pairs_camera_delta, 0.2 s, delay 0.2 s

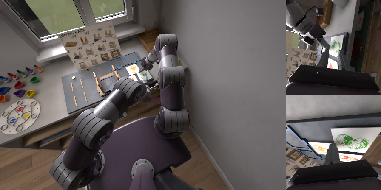R -16 -206 940, -50 36 79, 42 90 -15, 0. L 20 -113 853, 3 -59 81, 21 79 57, 29. Base. Camera 784, 0 -46 -89

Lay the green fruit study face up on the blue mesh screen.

R: position x=+0 y=+4 z=+6 | base forward=+0 left=+0 turn_left=+0.0
